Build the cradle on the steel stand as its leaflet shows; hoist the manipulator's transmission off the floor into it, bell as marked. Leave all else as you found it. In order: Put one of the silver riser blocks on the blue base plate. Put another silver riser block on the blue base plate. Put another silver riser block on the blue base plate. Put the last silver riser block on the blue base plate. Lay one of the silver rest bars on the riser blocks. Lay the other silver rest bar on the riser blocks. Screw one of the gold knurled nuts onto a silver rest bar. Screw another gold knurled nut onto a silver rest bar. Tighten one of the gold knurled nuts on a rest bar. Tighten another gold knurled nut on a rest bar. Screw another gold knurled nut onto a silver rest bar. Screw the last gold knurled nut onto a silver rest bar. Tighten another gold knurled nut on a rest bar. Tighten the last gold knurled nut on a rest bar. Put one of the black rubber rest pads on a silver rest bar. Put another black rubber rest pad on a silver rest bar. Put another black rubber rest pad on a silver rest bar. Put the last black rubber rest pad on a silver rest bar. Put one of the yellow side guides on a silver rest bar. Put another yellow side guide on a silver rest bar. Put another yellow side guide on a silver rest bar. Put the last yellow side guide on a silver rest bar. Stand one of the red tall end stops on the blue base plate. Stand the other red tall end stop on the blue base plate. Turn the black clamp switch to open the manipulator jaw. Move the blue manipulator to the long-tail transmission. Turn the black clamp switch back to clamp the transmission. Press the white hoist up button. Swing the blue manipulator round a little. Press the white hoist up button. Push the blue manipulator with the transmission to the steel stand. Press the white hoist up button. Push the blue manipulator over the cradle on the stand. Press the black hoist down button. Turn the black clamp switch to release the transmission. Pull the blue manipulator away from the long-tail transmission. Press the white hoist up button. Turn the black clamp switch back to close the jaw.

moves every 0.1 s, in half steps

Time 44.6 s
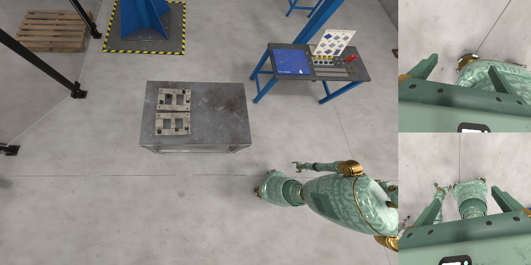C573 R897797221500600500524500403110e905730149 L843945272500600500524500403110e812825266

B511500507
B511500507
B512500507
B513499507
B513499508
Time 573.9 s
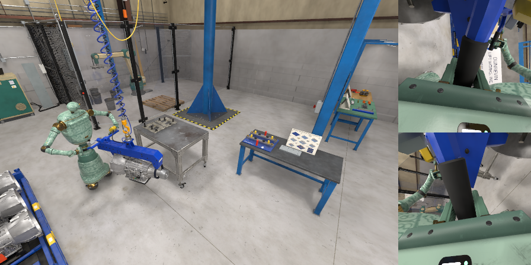C530 R123849737550527582533582453034e026814691 L158849831488540409444422473033e118802929

B507497501
B507497500
B508497500
B509497500
B509496500
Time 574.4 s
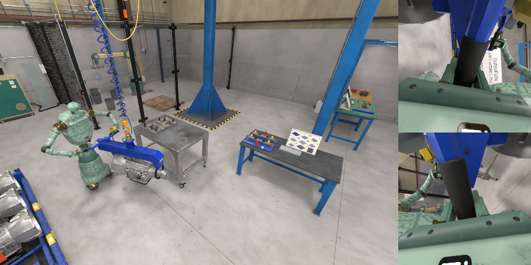C530 R126850735550527582533582453034e030815688 L161850828488540409443422473033e121802927

B510496501
B510496501
B509496500
B508497500
B507497500
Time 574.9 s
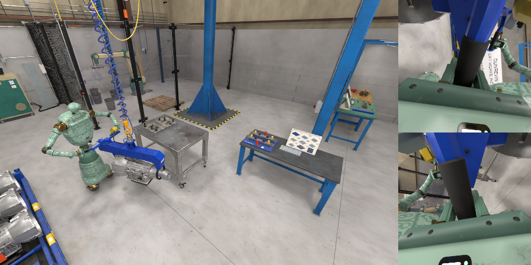C530 R131850731550527582534581453034e034815685 L165851825488540409443422473033e125803923

B506497500
B506498501
B505499501
hold
B501499500
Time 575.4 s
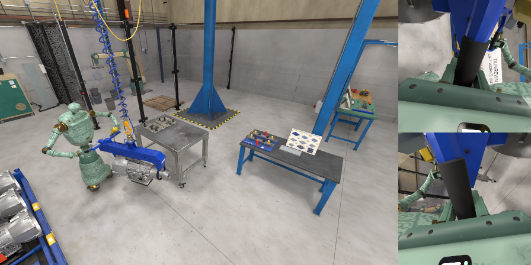C530 R133850729550527582533582453034e036814683 L168850823488540409443422473033e127802921

hold
B502499500
B503499500
B504499500
B505498500
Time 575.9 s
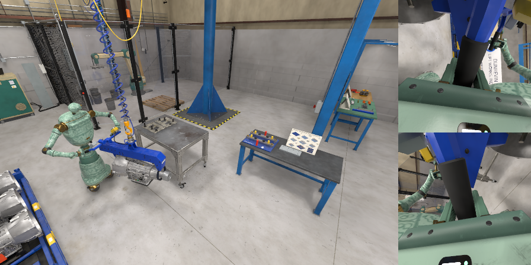C530 R134849728550527582533582453034e038814682 L169849822488540409444422473033e129802920

B507497501
B508497501
B509496500
B509496500
B509496500
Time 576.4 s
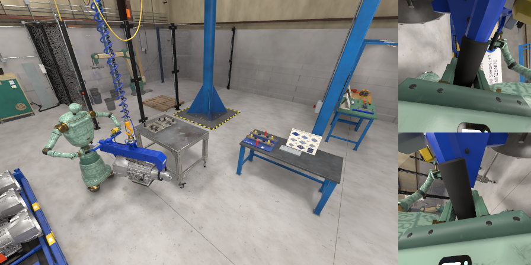C530 R138850726550527582534582453034e041815679 L172850819489540409443422473033e132802917

B509496500
B509497501
B509497501
B508497500
B507497500
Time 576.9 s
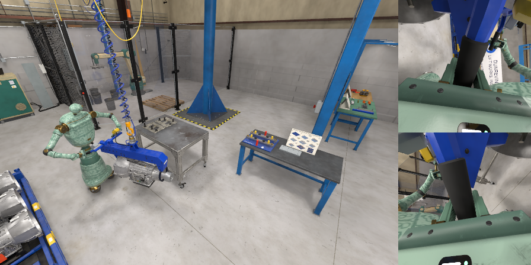C530 R142850722550527582534581453034e045815675 L176851816489540409443422473033e135803914

B506497501
B505498501
B504499500
hold
hold
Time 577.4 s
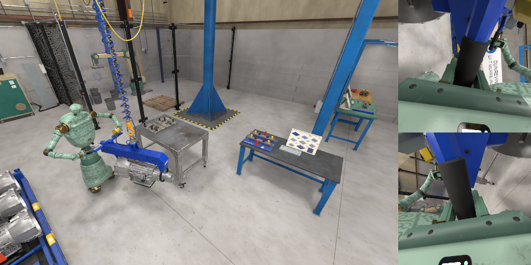C530 R144850720550527583533582453034e048815674 L178850814488540409443422473033e138802912

B500500500
B501499500
hold
hold
B501500500
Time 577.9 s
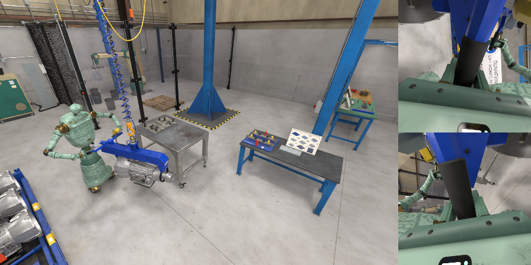C530 R145849720550527583533582454034e048814673 L179849813488540409444422472033e138802912

B502499500
B502499500
B502499500
B503499500
B503499501
